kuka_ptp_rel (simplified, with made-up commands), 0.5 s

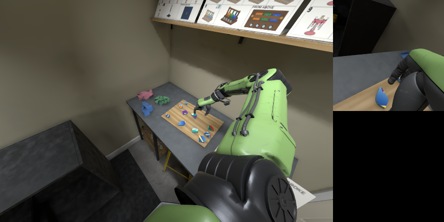R joints -54 101 60 56 71, 371 -581 225, -1 6 -100, 78 63 3, 38, tips 15 10 124, 15 83 125, 6 43 74, -10 40 66. Torso joints 846. Base. Head -40 45. Camera 112 -57 786, 54 -45 -71, -64 -77 0

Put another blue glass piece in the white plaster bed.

PTP_REL {A1 0.05, A2 -0.01, A3 -0.18, A4 0.26, A5 0.02}
GRIP(38.1)
SET_torso({t1 -17.7})
